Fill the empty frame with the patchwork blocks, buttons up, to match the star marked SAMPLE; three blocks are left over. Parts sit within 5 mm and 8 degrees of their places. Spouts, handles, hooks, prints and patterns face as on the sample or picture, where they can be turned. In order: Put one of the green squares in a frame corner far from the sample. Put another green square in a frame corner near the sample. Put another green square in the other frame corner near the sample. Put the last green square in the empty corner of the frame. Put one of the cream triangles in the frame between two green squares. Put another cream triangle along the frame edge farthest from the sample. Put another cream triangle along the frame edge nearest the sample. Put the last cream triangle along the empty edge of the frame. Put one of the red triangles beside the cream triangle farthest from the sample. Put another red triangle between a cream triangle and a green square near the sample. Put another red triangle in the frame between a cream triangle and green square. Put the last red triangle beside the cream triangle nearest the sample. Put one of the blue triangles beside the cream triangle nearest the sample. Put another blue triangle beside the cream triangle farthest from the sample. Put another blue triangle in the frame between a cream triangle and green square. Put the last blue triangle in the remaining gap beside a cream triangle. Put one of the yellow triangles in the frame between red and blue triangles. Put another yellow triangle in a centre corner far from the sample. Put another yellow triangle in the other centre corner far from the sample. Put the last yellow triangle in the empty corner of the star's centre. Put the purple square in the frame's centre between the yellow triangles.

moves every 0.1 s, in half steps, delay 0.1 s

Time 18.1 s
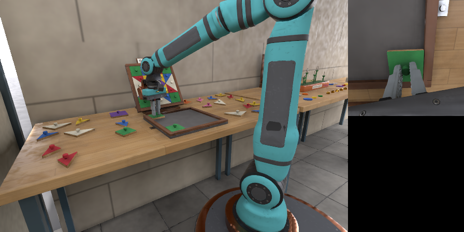C517 R470563469500600500422500437015

hold
hold
hold
R501498498500500500510
hold
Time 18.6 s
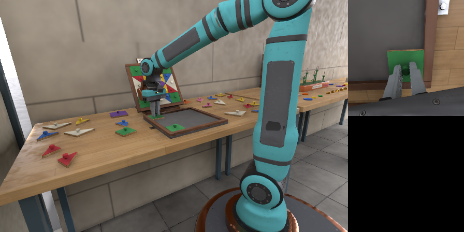C517 R470564469500600500422500437015

hold
hold
R502484501
R502456501
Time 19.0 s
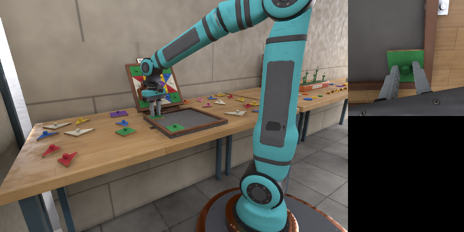C517 R470564469500600500422500437025

R490434484
R468424454
R446436420500502500511
R427456397
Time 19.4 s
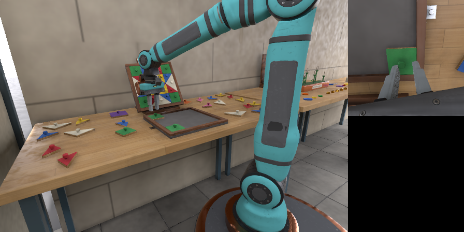C517 R467555465500600500422500437025

R418478385
R414494380
R415510379499500502500
R415526382
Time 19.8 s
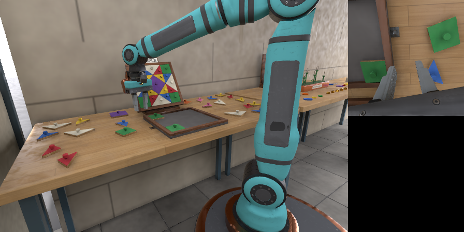C517 R454551447501600500422501438036

R427544396
R445556421
R466554450
hold
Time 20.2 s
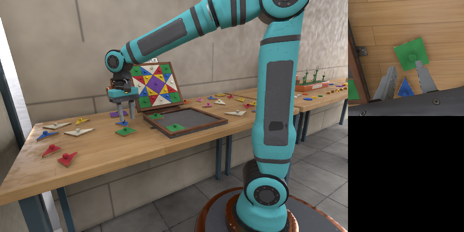C517 R442558432500600500422501438036

hold
hold
hold
R501514498
R501528498
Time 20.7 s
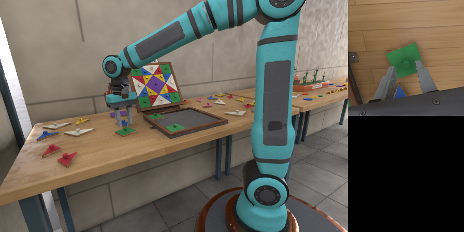C517 R441561430500600500422500438036

R501534498
R503528500
hold
R503504500
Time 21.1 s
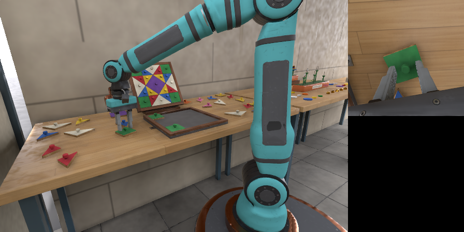C517 R441566429500600500422500438036

hold
R502498501502500501476
hold
R503496500
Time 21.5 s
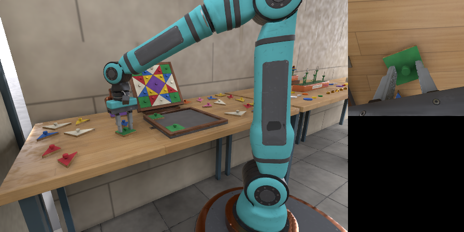C517 R441567430500600500422500438033

hold
R501492498
R503472500500502500500
R506444502
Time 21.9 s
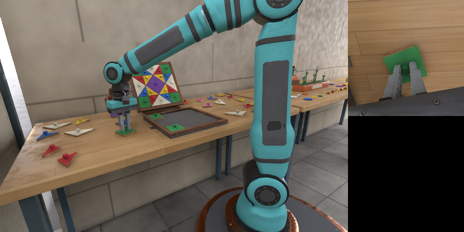C517 R441566430500600500422500438015

R525420520500506500500
R550412539500510500500
R577430564500512500500
R595452579500514500500
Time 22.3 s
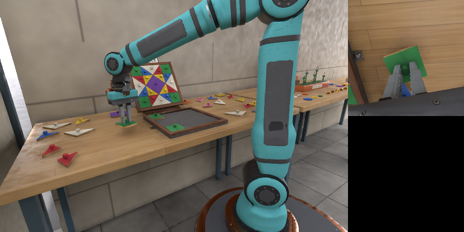C517 R444557432500600500420500440015

R606478589500512500500
R611490592500512500500
R614496595500512500500
R615498595501514498500
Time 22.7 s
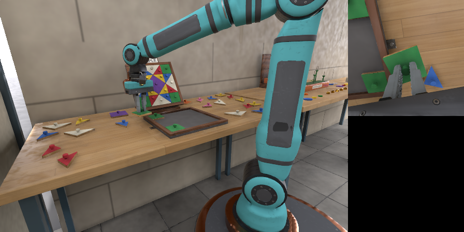C517 R459551445499600500416499446015

R615498595501514498500
R614500594501514498500
R614500595501512498500
R612500595503512499500
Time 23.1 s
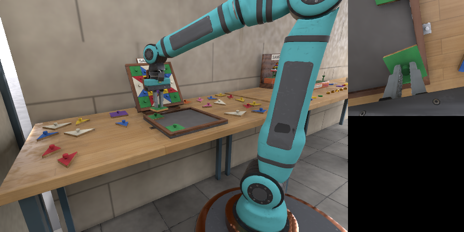C517 R477551461499600499412499453015

R612502596503512499500
R614504595503514499500
R613510593501514498500
R608518591501512498500
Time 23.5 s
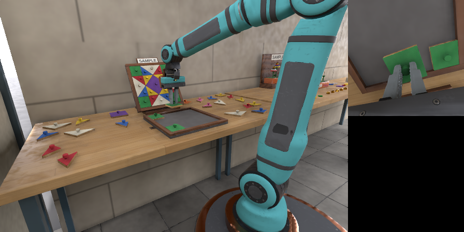C517 R495551476499600500409499459015

R590530575501510498500
R569538558501508498500
R541532533503506499500
hold
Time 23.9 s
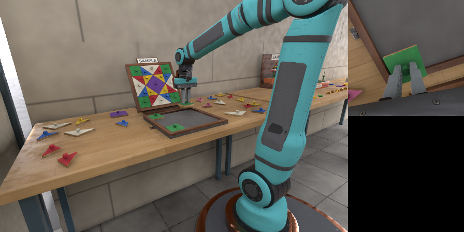C517 R510555489499600499406499465015

R507506505
hold
hold
hold
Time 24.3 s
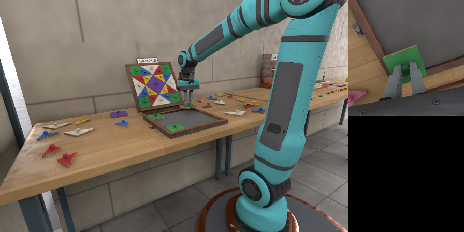C517 R513557491500600500406500466015

R501508498
R499518497
R498526499
R500526500
R501522503
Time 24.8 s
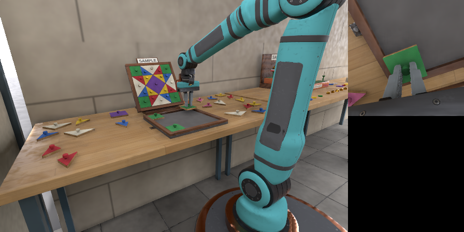C517 R513560491500600500406500466015

R503518503
R502514505
hold
R502504501
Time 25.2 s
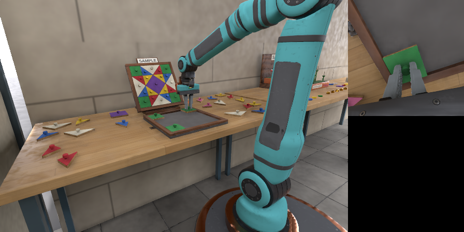C517 R513564492500600500406500466015

hold
hold
R501500498500500500510
hold
hold
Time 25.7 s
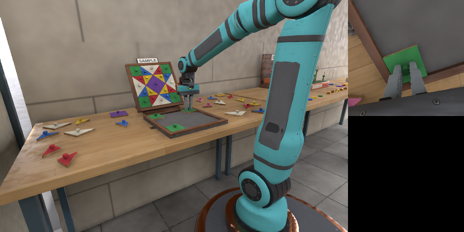C517 R513564492500600500406500466016

hold
R501484498
R501458498
R519434500
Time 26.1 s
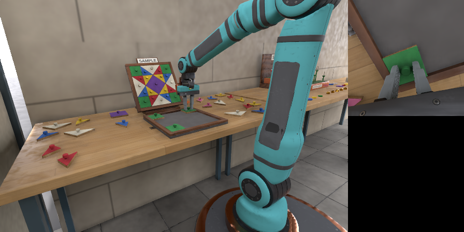C517 R513564492500600500406500466025

R552424502
R590434503500500500511
R618454502
R635476504
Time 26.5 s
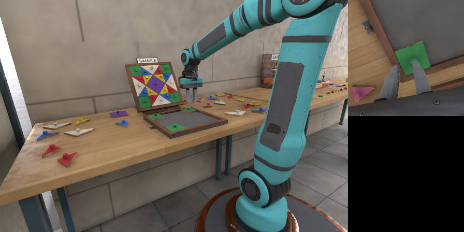C517 R519554493499600500406500466033

R643490505
R645496505
R645498503
R647500504
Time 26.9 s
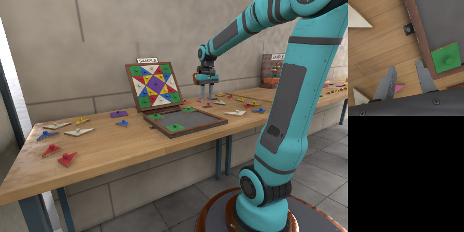C517 R541551493499600500406499466036

R647500504
R647500504
R647500504499498497500
R647500504
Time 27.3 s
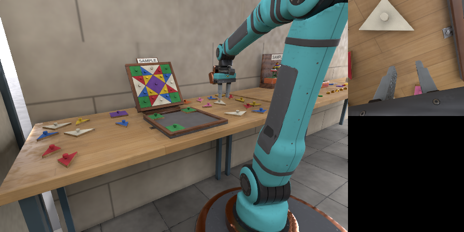C517 R564551494499600500406499466036

R647500504
R647500505
R647500505
R647500505
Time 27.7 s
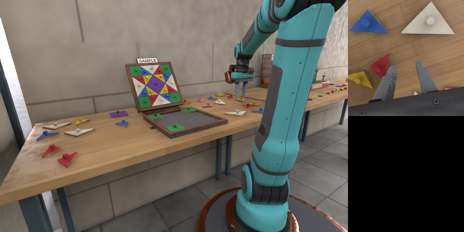C517 R587551495499600500406499466036

R647500505
R647500505
R647504505
R645514504
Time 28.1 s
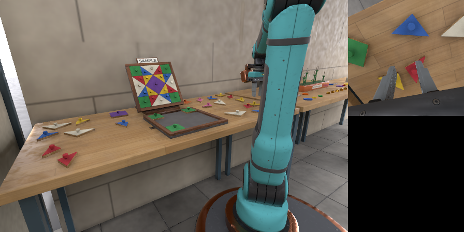C517 R611551496499600500406499466036

R641528505
R621544502
R591556501
R558552500
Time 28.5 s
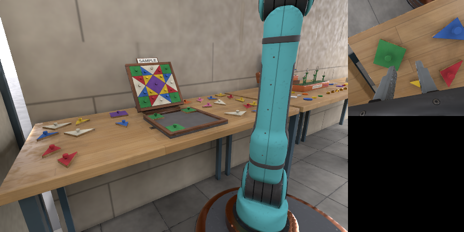C517 R633555497499600500406499466036

hold
hold
hold
R501500498
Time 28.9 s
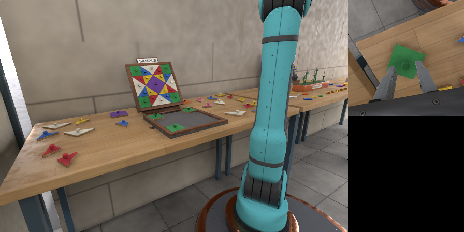C517 R640561498499600500406499465036

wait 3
R499498497
hold
hold
R501512498
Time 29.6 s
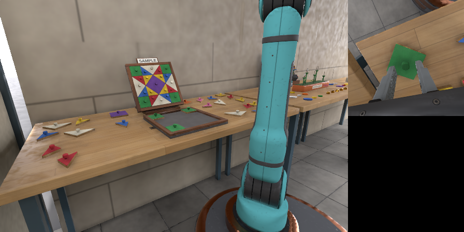C517 R640562498500600499406500465036

R502524501
R502530501
R500526500
hold
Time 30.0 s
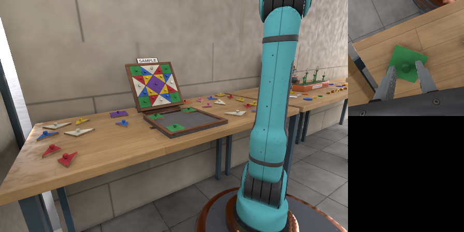C517 R641565498500600499406499465036

hold
hold
R501498498503500499476
hold
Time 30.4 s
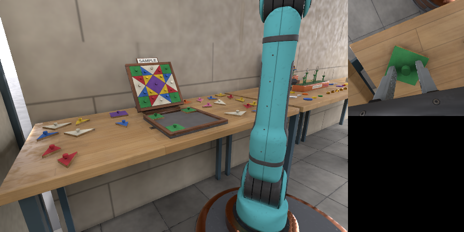C517 R640567498500600499406500465035

hold
R501498498500500500500
R501494498
R501472498500498500500
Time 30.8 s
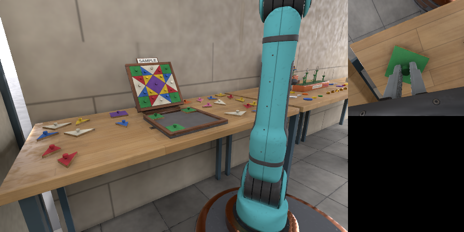C517 R641567498500600500406500465015

R495444496500494500500
R473420486500488500500
R444412472500482500500
R412430456500478500500
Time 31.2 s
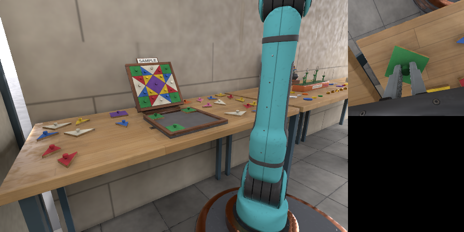C517 R639559497500600500408500462015

R390450446500476500500
R378476440500476500500
R372490439500476500500
R370496437500476500500
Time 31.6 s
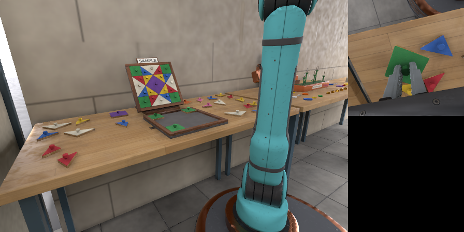C517 R622551489501600500413501450015

R369498435499476502500
R369500434501476503500
R369500436500476503500
R369500437500476503500
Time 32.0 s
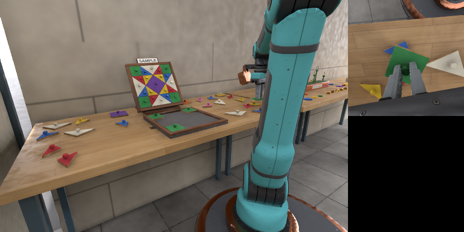C517 R600551480501600500421501439015

R368500438499476502500
R369500437499476502500
R370498438500476503500
R374500437500476503500
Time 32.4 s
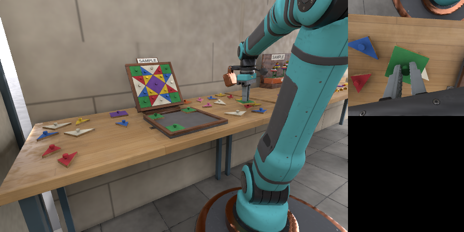C517 R579551470501600500430501429015

R377500440500478503500
R381500445500478503500
R386502447500480503500
R388504448500480503500
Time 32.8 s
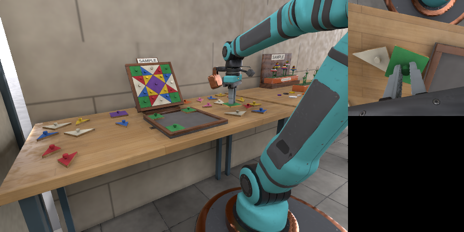C517 R559551460501600500440501420015

R390512449500480503500
R395520451498480501500
R411532458498482501500
R431538467498484501500
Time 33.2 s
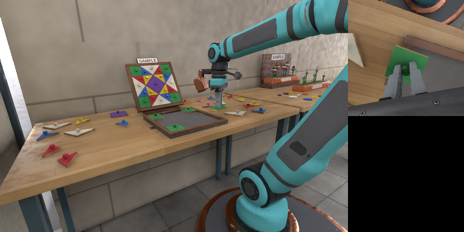C517 R542553452501600501449501414015

R457530481499490503500
hold
hold
hold
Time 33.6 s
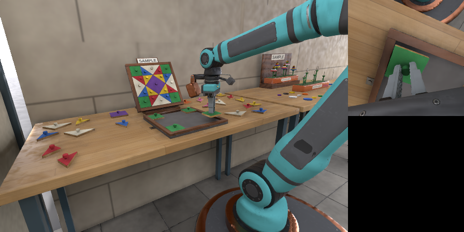C517 R535557449501600500454501411015

R499500498
hold
R499506498
R500516500
R500524500
R501528502
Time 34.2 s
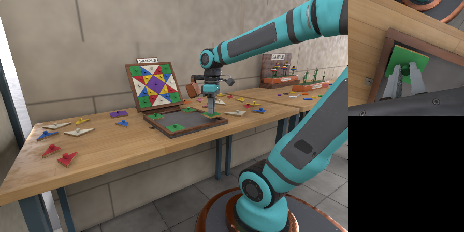C517 R535558449500600500454500411015

R503524501
R506522499
R507516496
R505512497
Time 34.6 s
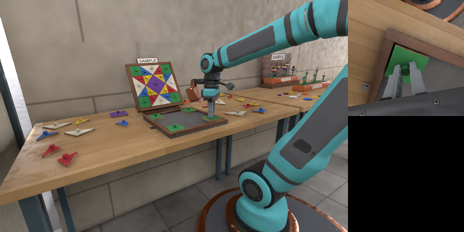C517 R535563449500600500454500411015

hold
hold
hold
R502500499500500500510
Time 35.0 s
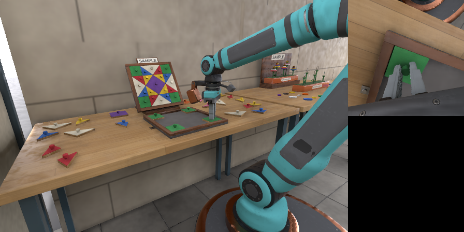C517 R536564449500600500454500411015

hold
hold
hold
R500492500
R500470500
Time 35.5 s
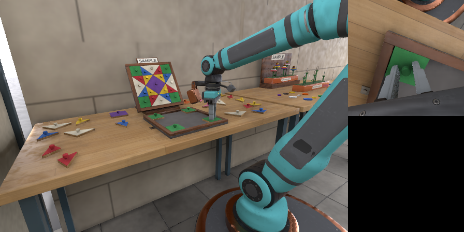C517 R536564449500600500454500411025

R506446503
R531428520
R558428538500500500511
R585446555
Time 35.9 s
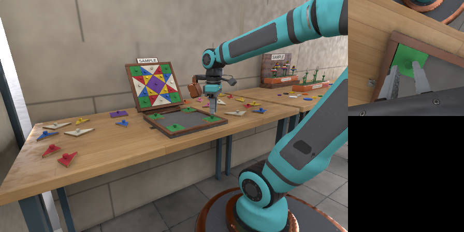C517 R538556450500600500454500411025

R598468562
R605488567
R608498570
R611514571
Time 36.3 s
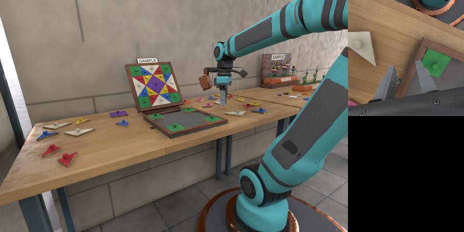C517 R553551460499600500454499411036

R612530573
R599546564
R576556546
R548550527
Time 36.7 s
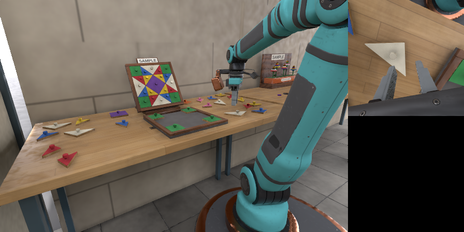C517 R570556471499600500454499411036

R524534512
hold
hold
hold
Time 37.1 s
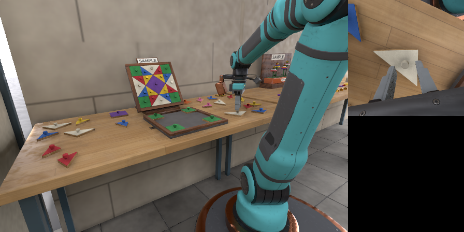C517 R574561474500600500454500411036

hold
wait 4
R503514501
R504528500
R504534500
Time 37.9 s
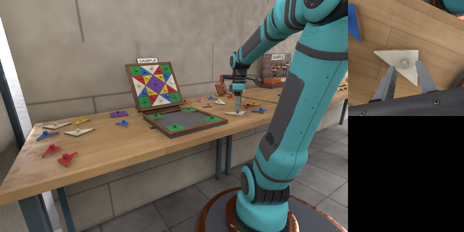C517 R574562474500600500454500411036

R503526501
R502514499
hold
hold
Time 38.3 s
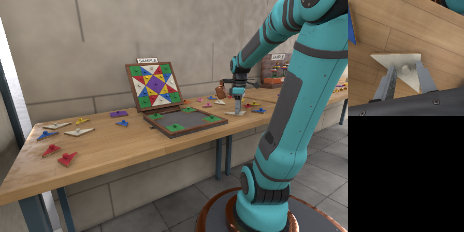C517 R574566474500600500454500411036

R500498500500500500476
R500498500
hold
hold
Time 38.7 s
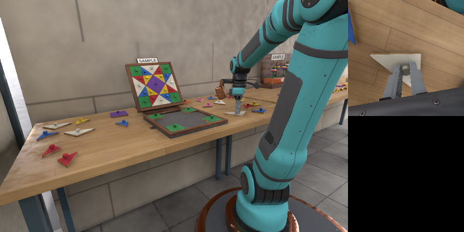C517 R574567474500600500454500411015

R502496499
R502486499500504500500
R502472499500510500500
R499452498500522500500
R494438497500534500500
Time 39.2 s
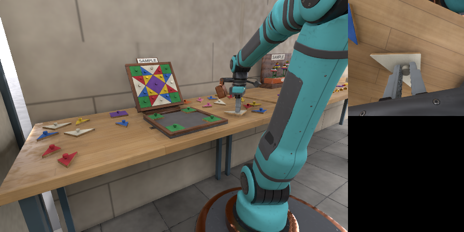C517 R574564474500600500451500413015

R475434496500542500500
R455438496500546500500
R434452494500548500500
R424464494501548502500
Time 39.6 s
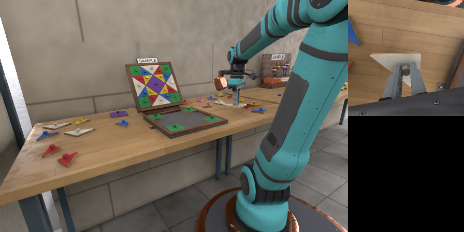C517 R570554474501600500433500426015

R417478492501548501500
R413488492501546501500
R411494494499548502500
R410498494499548502500
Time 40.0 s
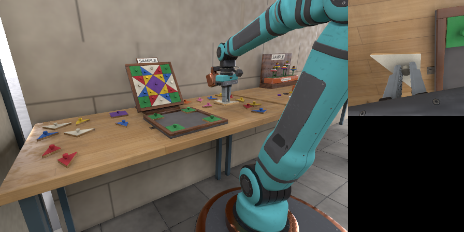C517 R556551473501600500416501447015

R411500494499548502500
R410502493502546501500
R412508494501546503500
R413512494501548503500
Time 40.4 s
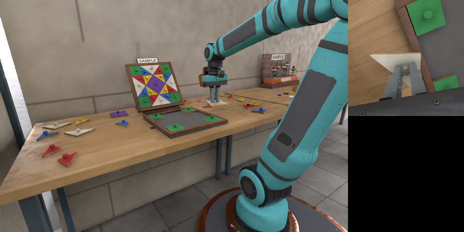C517 R542551472501600500404501471015

R419518494499548502500
R426524493500548502500
R442528495500542502500
R462528496500534502500
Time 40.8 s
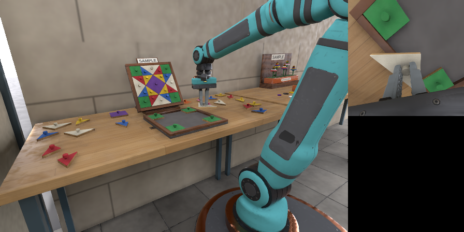C517 R529554471500600500400500497015

R480518496500522500500
hold
R498502498
hold
